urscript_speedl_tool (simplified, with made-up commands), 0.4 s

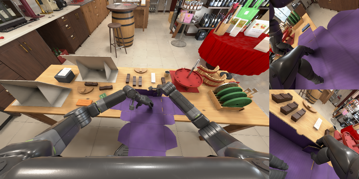R 198 627 442, 0 100 -3, 9 3 100, 7, tips 15 39 121, 20 60 124, 4 62 124, -12 61 120, -28 64 109. L 75 649 331, 3 100 1, -100 3 0, 96, tips 15 11 122, 21 -106 124, 4 -106 125, -13 -107 122, -28 -104 102. Base. Head 0 52. Camera 1465, 0 78 62, 100 0 0

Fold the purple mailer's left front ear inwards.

right: speedl(in_tool([0.010, 0.013, -0.002, 0.00, 0.00, 0.00]), a=5)
right: rq_move(255)
right: set_thumb([-0.001, 0.012, -0.002])
right: set_index([0.000, -0.007, 0.001])
right: set_middle([0.000, -0.009, 0.000])
right: set_ring([0.000, 0.002, 0.003])
right: set_little([0.000, -0.008, 0.000])
left: speedl(in_tool([0.000, 0.000, 0.000, 0.00, 0.00, 0.00]), a=5)
left: rq_move(0)
left: set_thumb([0.000, 0.000, 0.000])
left: set_index([0.000, 0.000, 0.000])
left: set_middle([0.000, 0.000, 0.000])
left: set_ring([0.000, 0.000, 0.000])
left: set_little([0.000, 0.000, 0.000])
set_base([0.000, 0.000, 0.000])
set_head([0.00, 0.00])
